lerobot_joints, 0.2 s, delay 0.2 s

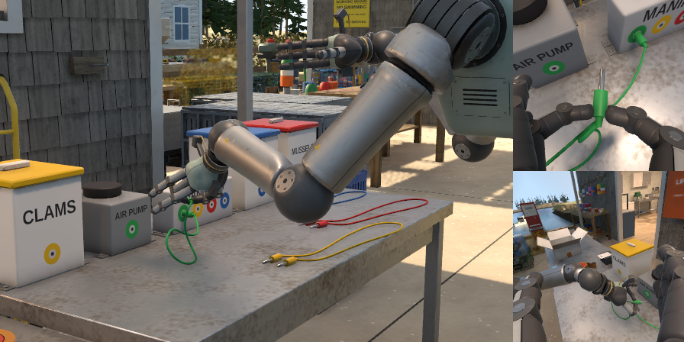R joints 23 29 4 134 -67 -3 166, 501 -60 1247, 44 89 -7, 89 -45 -5, 126, tips 0 -75 145, 23 74 147, 0 74 147, -23 74 147. L joints 32 21 -32 91 -37 -54 136, 707 89 920, 68 -23 -70, -44 -89 -13, 10, tips 0 16 128, 23 -80 145, 0 -12 130, -23 -86 142. Torso joints 787. Base. Camera -322 1404 1286, 53 -83 -17, -84 -54 0
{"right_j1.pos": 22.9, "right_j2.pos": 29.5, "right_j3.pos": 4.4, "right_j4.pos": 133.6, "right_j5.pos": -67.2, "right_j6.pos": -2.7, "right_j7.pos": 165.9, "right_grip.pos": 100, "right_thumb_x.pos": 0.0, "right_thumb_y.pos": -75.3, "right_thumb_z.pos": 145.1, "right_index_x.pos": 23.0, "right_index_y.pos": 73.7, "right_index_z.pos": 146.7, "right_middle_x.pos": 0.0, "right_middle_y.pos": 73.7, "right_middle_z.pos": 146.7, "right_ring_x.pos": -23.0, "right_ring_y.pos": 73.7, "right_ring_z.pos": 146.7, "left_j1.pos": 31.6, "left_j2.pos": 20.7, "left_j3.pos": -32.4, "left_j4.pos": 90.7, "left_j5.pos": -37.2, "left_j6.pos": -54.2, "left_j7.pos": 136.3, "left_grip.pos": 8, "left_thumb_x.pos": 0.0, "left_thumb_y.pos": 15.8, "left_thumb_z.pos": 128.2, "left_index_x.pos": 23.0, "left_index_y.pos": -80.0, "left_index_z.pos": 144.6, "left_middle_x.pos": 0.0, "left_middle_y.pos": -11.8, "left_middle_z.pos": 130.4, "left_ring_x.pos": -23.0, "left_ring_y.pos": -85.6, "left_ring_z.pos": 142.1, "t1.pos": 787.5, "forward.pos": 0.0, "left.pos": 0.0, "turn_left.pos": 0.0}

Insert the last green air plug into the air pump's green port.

{"right_j1.pos": 23.0, "right_j2.pos": 29.5, "right_j3.pos": 4.4, "right_j4.pos": 133.6, "right_j5.pos": -67.2, "right_j6.pos": -2.7, "right_j7.pos": 166.0, "right_grip.pos": 100, "right_thumb_x.pos": 0.0, "right_thumb_y.pos": -75.3, "right_thumb_z.pos": 145.1, "right_index_x.pos": 23.0, "right_index_y.pos": 73.6, "right_index_z.pos": 146.8, "right_middle_x.pos": 0.0, "right_middle_y.pos": 73.6, "right_middle_z.pos": 146.8, "right_ring_x.pos": -23.0, "right_ring_y.pos": 73.6, "right_ring_z.pos": 146.8, "left_j1.pos": 33.8, "left_j2.pos": 21.7, "left_j3.pos": -41.8, "left_j4.pos": 87.1, "left_j5.pos": -14.2, "left_j6.pos": -64.2, "left_j7.pos": 139.4, "left_grip.pos": 0, "left_thumb_x.pos": 0.0, "left_thumb_y.pos": 4.8, "left_thumb_z.pos": 121.7, "left_index_x.pos": 23.0, "left_index_y.pos": -79.9, "left_index_z.pos": 144.6, "left_middle_x.pos": 0.0, "left_middle_y.pos": 6.2, "left_middle_z.pos": 118.9, "left_ring_x.pos": -23.0, "left_ring_y.pos": -85.5, "left_ring_z.pos": 142.2, "t1.pos": 786.7, "forward.pos": 0.0, "left.pos": 0.2, "turn_left.pos": 0.0}
